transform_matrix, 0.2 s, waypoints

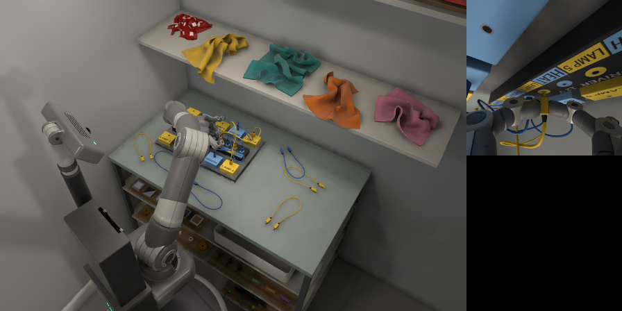R 625 284 58, 61 -37 -70, 56 82 6, 7, tips 0 -16 156, 30 126 155, 0 14 160, -30 108 170. Base. Camera -233 -691 1381, 46 48 -74, 73 -69 0
matrix: -0.557 0.563 0.610 0.625 0.429 0.824 -0.370 0.284 -0.712 0.056 -0.700 0.058; gripper: 0.007; thumb: 0.000 -0.016 0.156; index: 0.030 0.126 0.155; middle: 0.000 0.014 0.160; ring: -0.030 0.108 0.170
base: 0.000 0.000 0.000

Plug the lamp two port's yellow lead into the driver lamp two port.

matrix: -0.623 0.566 0.541 0.624 0.475 0.822 -0.314 0.283 -0.622 0.061 -0.781 0.058; gripper: 0.000; thumb: 0.000 -0.011 0.154; index: 0.030 0.127 0.155; middle: 0.000 0.006 0.156; ring: -0.030 0.111 0.169
